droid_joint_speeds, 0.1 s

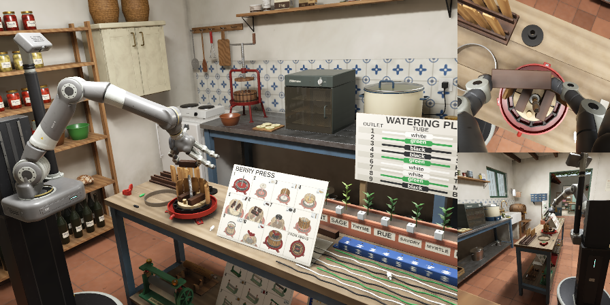R joints -42 30 -8 87 20 66 -14, 511 490 234, -11 49 -87, 98 21 0, 83, tips 0 -72 176, 30 126 156, 0 33 181, -30 126 156. Torso joints 717. Base. Camera 1625 -812 799, -54 79 -30, 84 54 -8

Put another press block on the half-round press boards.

[-0.16, -0.08, -0.27, 0.32, 0.31, -0.71, 0.93, 0.56, 0.000, 0.000, 0.000, 0.000, 0.000, 0.000, 0.000, 0.000, 0.000, 0.000, 0.000, 0.000, -0.001, 0.000, 0.000, 0.00]
